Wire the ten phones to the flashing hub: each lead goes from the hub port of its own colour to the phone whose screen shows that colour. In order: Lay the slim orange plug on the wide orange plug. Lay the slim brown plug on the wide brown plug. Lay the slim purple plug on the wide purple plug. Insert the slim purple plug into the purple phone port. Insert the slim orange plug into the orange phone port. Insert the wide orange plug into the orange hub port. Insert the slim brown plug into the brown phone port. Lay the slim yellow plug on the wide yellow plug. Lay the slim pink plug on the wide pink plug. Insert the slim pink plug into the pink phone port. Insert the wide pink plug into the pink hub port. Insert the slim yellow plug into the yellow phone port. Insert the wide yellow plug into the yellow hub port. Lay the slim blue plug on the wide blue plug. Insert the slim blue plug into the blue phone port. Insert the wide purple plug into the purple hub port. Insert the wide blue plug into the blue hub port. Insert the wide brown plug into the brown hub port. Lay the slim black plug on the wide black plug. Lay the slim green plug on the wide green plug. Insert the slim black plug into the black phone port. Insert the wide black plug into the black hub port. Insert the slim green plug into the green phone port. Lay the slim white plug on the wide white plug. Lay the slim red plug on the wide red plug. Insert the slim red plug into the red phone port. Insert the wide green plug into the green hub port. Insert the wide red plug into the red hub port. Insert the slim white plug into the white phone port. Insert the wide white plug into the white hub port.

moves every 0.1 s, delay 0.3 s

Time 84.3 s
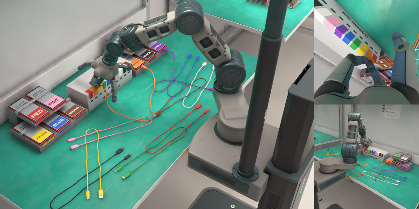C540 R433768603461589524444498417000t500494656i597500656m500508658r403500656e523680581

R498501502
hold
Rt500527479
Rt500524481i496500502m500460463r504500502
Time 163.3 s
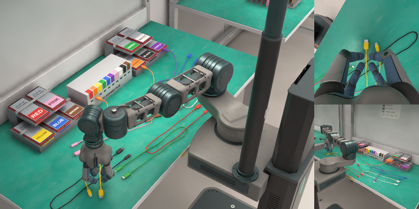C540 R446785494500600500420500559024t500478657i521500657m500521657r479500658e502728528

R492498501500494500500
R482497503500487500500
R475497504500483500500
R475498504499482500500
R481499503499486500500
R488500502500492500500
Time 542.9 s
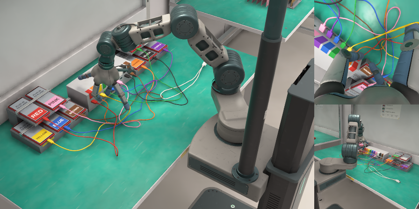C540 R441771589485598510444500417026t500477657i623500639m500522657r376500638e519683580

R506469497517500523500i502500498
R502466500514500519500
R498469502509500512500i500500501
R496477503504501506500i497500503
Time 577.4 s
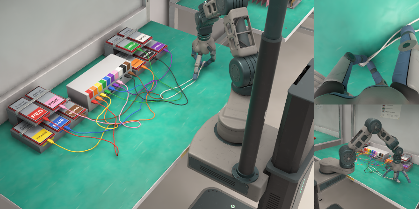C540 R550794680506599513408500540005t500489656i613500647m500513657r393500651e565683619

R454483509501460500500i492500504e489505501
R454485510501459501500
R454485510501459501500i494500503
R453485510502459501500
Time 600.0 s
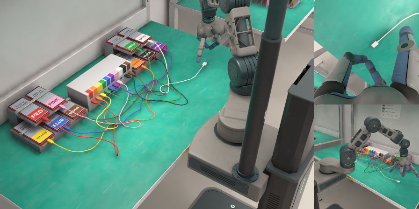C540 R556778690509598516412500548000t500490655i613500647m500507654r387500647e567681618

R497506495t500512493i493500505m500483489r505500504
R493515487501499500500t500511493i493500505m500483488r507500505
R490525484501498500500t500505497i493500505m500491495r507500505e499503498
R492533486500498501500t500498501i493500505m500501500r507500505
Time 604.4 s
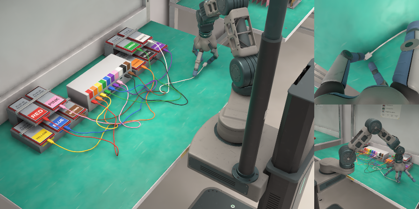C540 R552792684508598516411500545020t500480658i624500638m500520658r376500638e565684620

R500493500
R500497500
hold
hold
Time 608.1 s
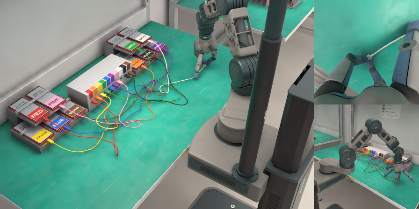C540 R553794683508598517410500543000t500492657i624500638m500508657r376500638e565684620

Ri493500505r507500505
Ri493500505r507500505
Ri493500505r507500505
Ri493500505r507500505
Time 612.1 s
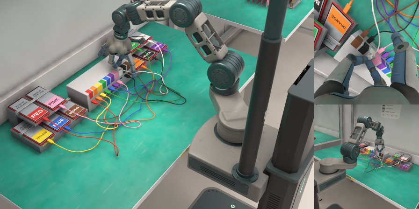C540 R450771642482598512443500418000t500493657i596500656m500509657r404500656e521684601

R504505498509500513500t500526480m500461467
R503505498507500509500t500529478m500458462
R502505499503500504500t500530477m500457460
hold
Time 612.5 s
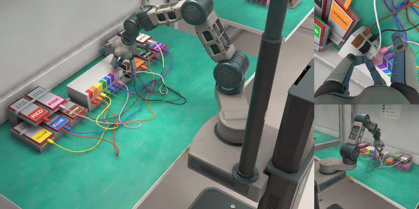C540 R451771641464590525443500418000t500493657i597500656m500508657r403500656e531679597

hold
R508498495
R516493489
R526493482
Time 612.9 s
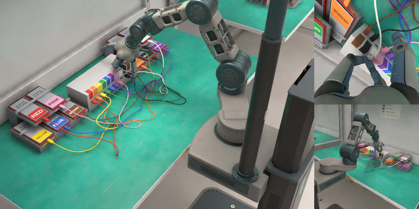C540 R452771641458586529443500418000t500493657i597500656m500509657r403500656e535678596

R532500478t500526481i499500500m500461467r502500501
R530512478499500498500t500521486i497500501m500468476r504500501
R523521483498500497500t500522485i498500501m500466474r502500501
R512527491498500497500t500521486m500467475
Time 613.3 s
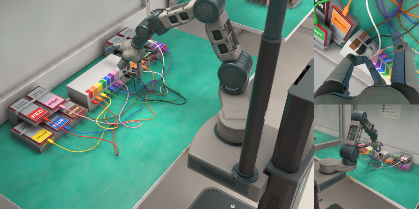C540 R458769637458586529443500418000t500493657i597500656m500509657r403500656e541675593

R503527498t500516490i499500501m500474483r501500500
R499520501t500514491i500500499m500477485r500500499
R499511501i501500499r499500499
R500505500i502500499r498500499
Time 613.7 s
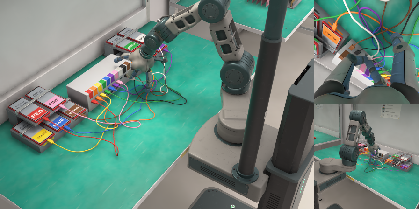C540 R468776630461588527443500418000t500493657i595500657m500509657r405500657e545673591

hold
hold
R500500500
hold
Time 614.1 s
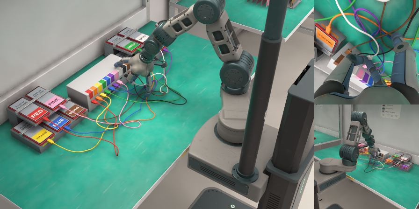C540 R468783630461588527443500418000t500493657i596500656m500509658r405500656e541675592

hold
R491500508498499502500
R483500514497498503500
R483500515497498502500
R487500510498498501500t500515491i501500500m500476484r499500500
R491500505499499501500
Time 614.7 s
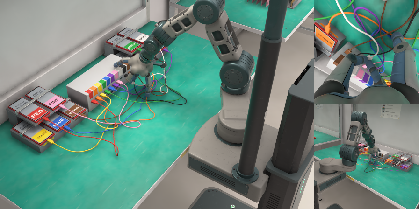C540 R466783631460588526444499417000t500493657i597500656m500509658r404500656e540676593

R494500503r499500500
hold
R499499501t500516490m500474482
Rt500519488m500469478
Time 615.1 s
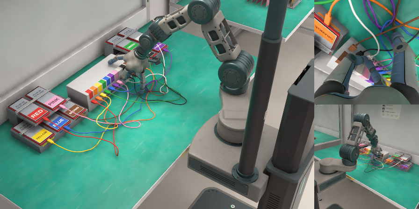C540 R460783636458588522446495416000t500493657i597500656m500509658r403500656e537678597

R499500501t500522485m500465473
Rt500527480m500460465
Rt500529477m500457460
Rt500530476m500455458
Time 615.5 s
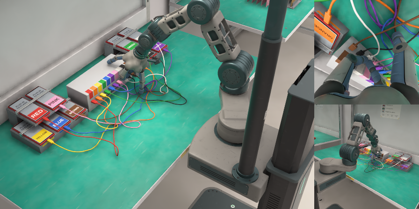C540 R460783636458588522446495416000t500493657i598500656m500509658r403500656e537679597

hold
hold
hold
R498500502500500501500
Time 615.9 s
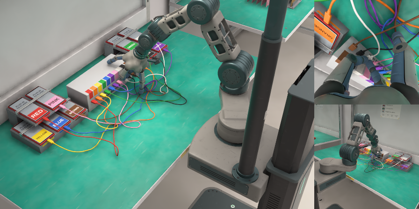C540 R460783636458588522446495416000t500493656i598500656m500509658r403500656e536679597

R496500503
R495500504
R495500504500499501500
R495500504
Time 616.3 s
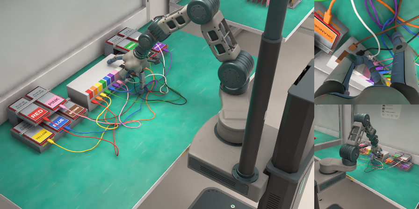C540 R460783636458588522446495416000t500494656i598500656m500509658r403500656e536679598

R495500504500500501500
hold
hold
R494500504
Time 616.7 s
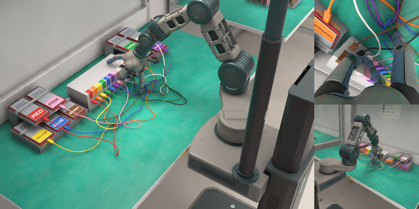C540 R459783636457588520447494415000t500494656i598500656m500509658r403500656e536679598

R493500505
R492500505
R492500505
R492500505
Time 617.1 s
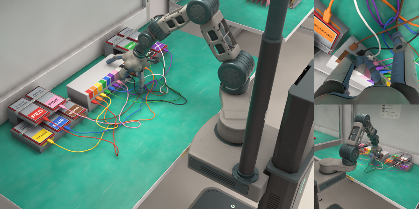C540 R459783637457588520447494415000t500494656i598500656m500509658r403500656e536679599

hold
hold
hold
R496500503t500529477m500455458
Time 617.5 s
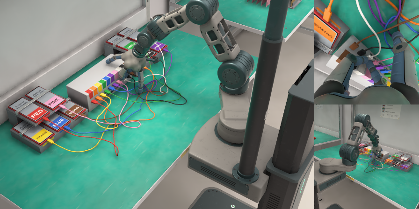C540 R458783637458588520447493416000t500494656i598500656m500509658r403500656e535680599

R497500502t500521484i507500496m500464470r493500496
R498499501t500504495i515500491m500486489r485500491
Rt500492501i523500485m500504499r475500483
R500499500t500491502i520500485m500507500r481500487
R503498500t500491503m500509502r487500490
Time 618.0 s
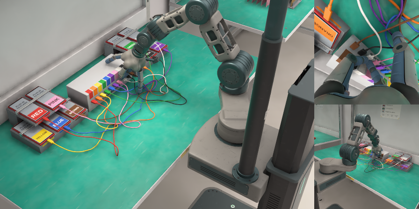C540 R458783637457588520447494415000t500494656i598500656m500509658r403500656e535680599

R503493500m500505501
R502488499t500492501m500507501
R503483498t500493500m500507500
R505481496499501497500t500496500
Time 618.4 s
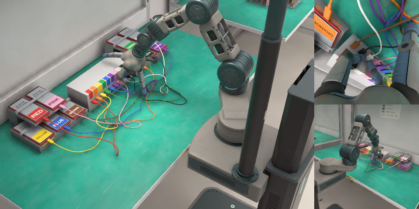C540 R458782637457588521447494415010t500485657i622500640m500514657r378500640e536679599

R509481493495501488500m500503500
R512484490491501479500e491501499
R511490490491502479500
R509495493493502484500
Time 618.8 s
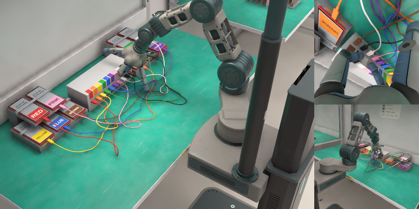C540 R459776637458588521446494416025t500477658i624500638m500522658r376500638e539676596

R504498496
R501500499499500497500
hold
hold
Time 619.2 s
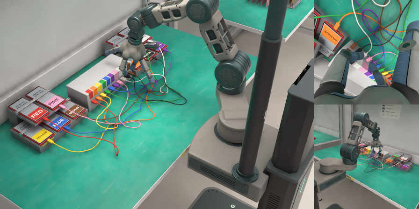C540 R465771633483598511443499418026t500478658i624500638m500522658r376500638e535677596

hold
hold
R505489496t500489500m500511500
R511477492t500477500m500523500
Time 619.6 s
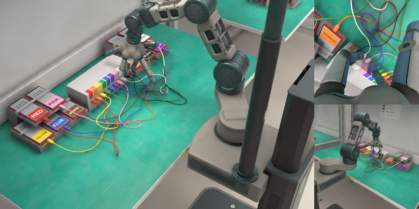C540 R465771632486598510443500418026t500478658i624500638m500522658r376500638e534677597

R518469488t500468500m500533500
R524468483t500464499m500537499
R530474478t500463499m500539499
R536480474t500463499m500539499
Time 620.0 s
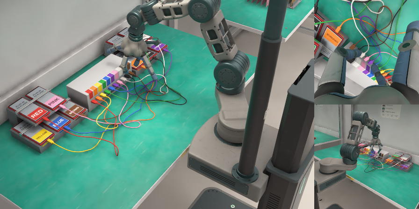C540 R468765630485598510443500418057t500461658i624500638m500537658r376500638e537675595

R539484473t500476500
R539486473t500488499m500515499
R536487475
R531488478
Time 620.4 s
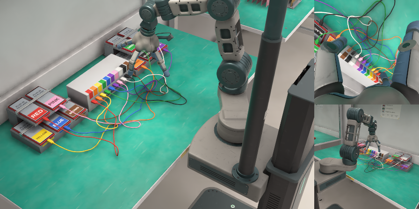C540 R482754621485598511443500418152t500413658i624500638m500584658r376500638e553669588

R523491483
R516495488
R509497493
R505498496
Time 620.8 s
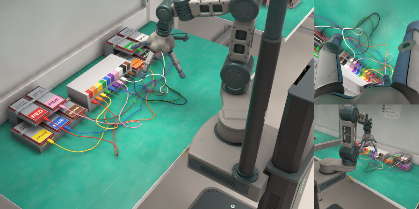C540 R495749612485598511443500418160t500407657i624500638m500594657r376500638e571667581

hold
R501500500
hold
R500500500
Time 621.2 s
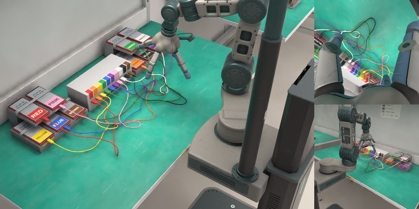C540 R500748608485598510443500418160t500407657i624500638m500594657r376500638e576667579

hold
hold
hold
hold
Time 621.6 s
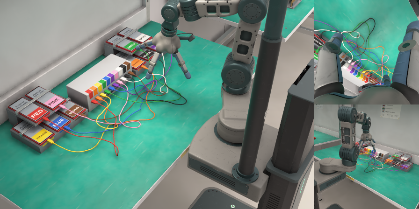C540 R500748608485598510443500418160t500407657i624500638m500594657r376500638e576667579

hold
hold
hold
hold
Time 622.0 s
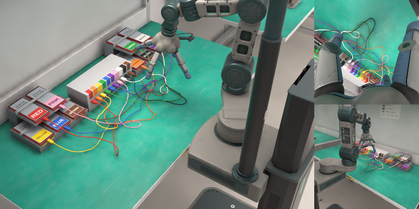C540 R500748608485598510443500418160t500407657i624500638m500594657r376500638e576667579

hold
hold
hold
hold
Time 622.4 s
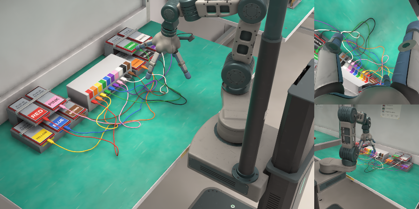C540 R500748608485598510443500418160t500407657i624500638m500594657r376500638e576667579

done
